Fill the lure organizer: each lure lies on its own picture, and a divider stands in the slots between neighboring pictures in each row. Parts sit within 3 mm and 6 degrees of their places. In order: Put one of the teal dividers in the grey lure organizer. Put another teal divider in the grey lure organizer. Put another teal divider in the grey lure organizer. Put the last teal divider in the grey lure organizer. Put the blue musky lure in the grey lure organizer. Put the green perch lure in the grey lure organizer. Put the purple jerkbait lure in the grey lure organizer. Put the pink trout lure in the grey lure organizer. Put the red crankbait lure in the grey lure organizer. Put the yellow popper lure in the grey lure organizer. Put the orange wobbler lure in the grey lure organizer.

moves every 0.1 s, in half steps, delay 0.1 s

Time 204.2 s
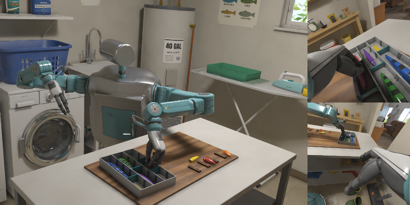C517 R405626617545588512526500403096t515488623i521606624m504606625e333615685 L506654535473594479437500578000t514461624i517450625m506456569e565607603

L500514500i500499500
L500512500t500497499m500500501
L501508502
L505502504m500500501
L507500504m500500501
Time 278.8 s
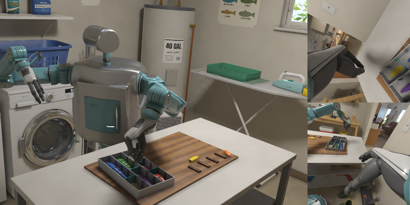C517 R383605595545588512526499403096t515488623i521606624m504606625e317605658 L494622492516596478579500562000t515462624i518451625m506456568e525599578

Re507500496 L499500498e481494503
hold
Li500497500
L502496501
hold
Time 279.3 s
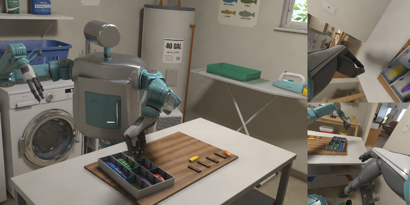C517 R383604594545588512526500403096t515488623i521606624m504606625e318605657 L494621491517596480579499562000t515462624i518451625m506456568e522598578

L503500503500498500500
L514504516501488502500t500500499i500495501m500501502
L530510535507476506500t500506499i499487502m500501504
L549518557509462511500t500509500i499484502m500500506
L561524573511450513500i498483502
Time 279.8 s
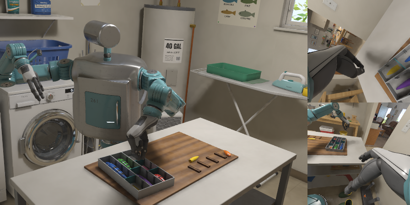C517 R383604594545588512526500403096t515488623i521606624m504606625e318605657 L500623498516598486567500574001t515466623i518444627m506457572e533605582

L569526581512444516500t500504501i498489501
L572526584511444520500t500500501i498493500m500500501
L574528587509444519500i498496499
L574528587507442521500t500498500i499497499
L574528587505442520500i499497499
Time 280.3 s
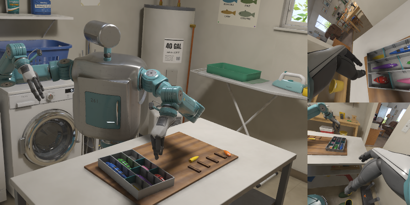C517 R383604594545588512526500403096t515488623i521606624m504606625e318605657 L518631521503600499522501598007t515469624i516438628m506456574e558613601

L576528587504442522500i499497499
L574528587502444521500t500499500i499497499
L570526585499446520500i499496499
L567526587497446518500i500496499e544332620
L568526591495444519500t501499500i500498499e512348607
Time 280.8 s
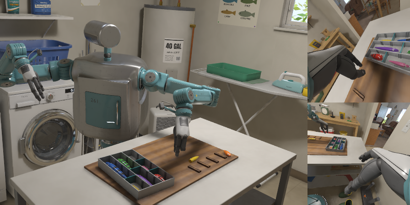C517 R383604594545588512526500403096t515488623i521606624m504606625e318605657 L535637541488599496477501597006t515468624i515438628m506456574e577587631

L575526591492442521500t500499500i500502498
L573526590493444519500
L561524579492450514500
L550520566492458512500
L539516548494468509500
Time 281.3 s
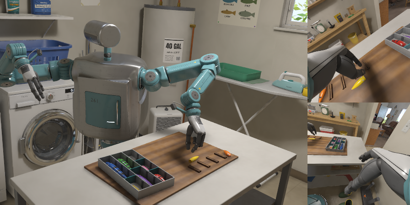C517 R383604595545588512526500403096t515488623i521606624m504606625e318605657 L552644563478596481435500576004t515467624i516440625m506456574e575568653

L528512535495478505500
L516508519498488501500
hold
L500500500
hold
